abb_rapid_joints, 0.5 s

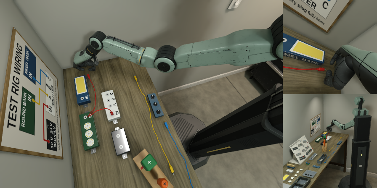R joints -20 51 46 8 -60 -21, 819 306 50, 4 -5 -100, 80 60 0, 12, tips 22 35 129, 23 78 131, 8 52 89, -13 48 79. Torso joints 672. Base. Camera 236 548 738, 27 -41 -87, -79 -62 5
MoveAbsJ [-19.6,50.9,45.6,8.5,-60.1,-20.6], vmax, fine, tool0;
g_MoveTo 11.7;
Set_thumb [22.0,34.6,129.0];
Set_index [23.1,78.4,130.8];
Set_middle [8.0,52.5,89.1];
Set_ring [-13.5,48.3,79.4];
Set_torso [672.1];
Set_base [0.0,0.0,0.0];

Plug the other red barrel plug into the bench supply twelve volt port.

MoveAbsJ [-19.2,53.9,31.2,14.3,-50.1,-27.1], vmax, fine, tool0;
Set_thumb [22.2,34.3,129.2];
Set_index [23.5,79.0,130.8];
Set_middle [8.0,52.5,88.7];
Set_ring [-13.5,48.3,79.5];
